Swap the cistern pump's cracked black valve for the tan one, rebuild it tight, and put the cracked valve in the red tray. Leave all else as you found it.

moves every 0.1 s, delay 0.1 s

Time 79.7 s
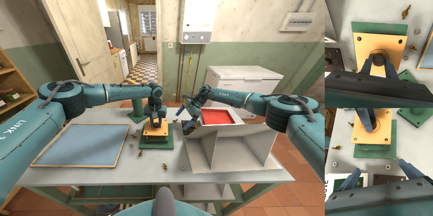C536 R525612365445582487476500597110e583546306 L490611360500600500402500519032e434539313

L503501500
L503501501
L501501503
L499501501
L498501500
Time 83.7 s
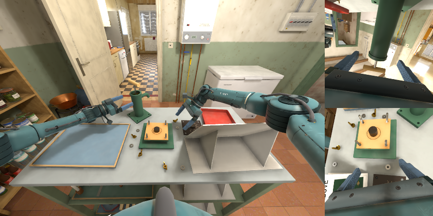C536 R525611365445582487476500597110e583546306 L445589395571500570430500571110e388562289

hold
L508500510
L517500519
L523500524
L523501524500500500500
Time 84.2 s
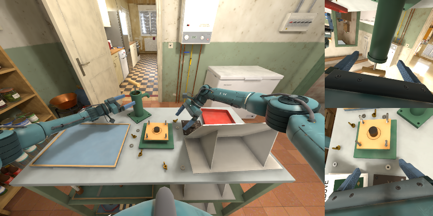C536 R525611365445582487476500597110e583546306 L449589399571500570430500571110e392563292

L520500520
L516500516
L511500512
L509500509
L505500505
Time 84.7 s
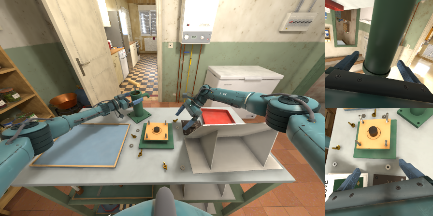C536 R525611365445582487476500597110e583546306 L459589409571500570430500571110e406564301

L502500502
hold
L500500500500500500485
hold
hold
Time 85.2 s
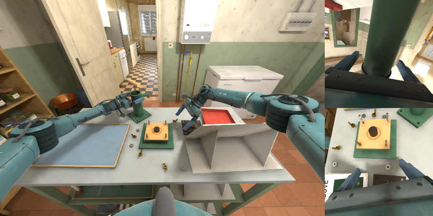C536 R525611365445582487476500597110e583546306 L460589410571500570430500571105e408565302

hold
L500500500500500500460
L500500500500500500460
L500500500500500500460
L500500500500500500460
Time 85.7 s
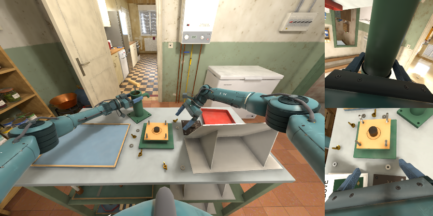C536 R525611365445582487476500597110e583546306 L460589410571500570430500571072e408565302

L499500501500500500460
L499500501500500499490
L499499501500500499490
L499494501500500500490
L499488501
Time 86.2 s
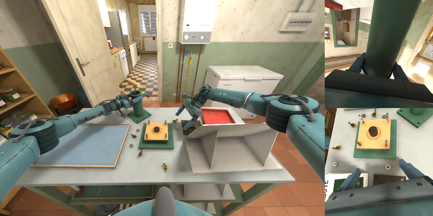C536 R525611365445582487476500597110e583546306 L460589410571500570430500571068e408565302

L499479501500500499500
L500469500e490481499
L507458494501505498500
L515447486503510498500
L522440477504514497500
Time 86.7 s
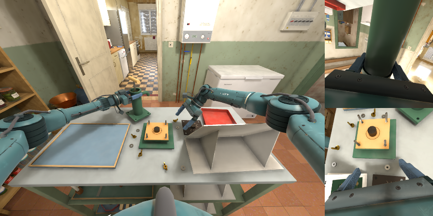C536 R525611365445582486476500597110e583546304 L461582408575504567433501575068e404558301

L526444473503516497500
L527451468503517496500
L529458462504517497500
L529463459503517497500
Re500500500 L529465458503517497500e496485498
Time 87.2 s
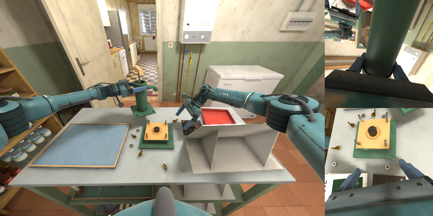C536 R525612365445582486476500597110e583546305 L474564391591504542458501591068e399546300

L529475458502517497500e498488498
L529487458502516497500e500494500
L529498457502516497500
L528504458501516497500
L524505464501514498500
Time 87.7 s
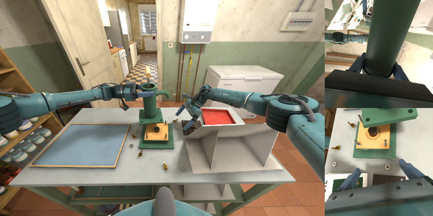C536 R525612365445582486476500597110e583546305 L490562370599502513487501599068e398542299

L519503471501511498500
L511501483
L504500493501502498500
hold
hold
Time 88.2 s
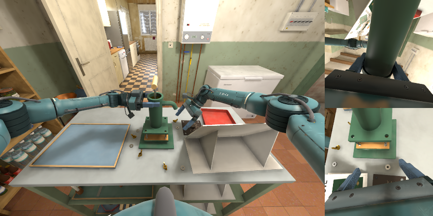C536 R525612365445582486476500597110e583546305 L496569360600502499501501600068e400546300

hold
hold
hold
L500490499500500497500
L501490499500499497500
L502491498
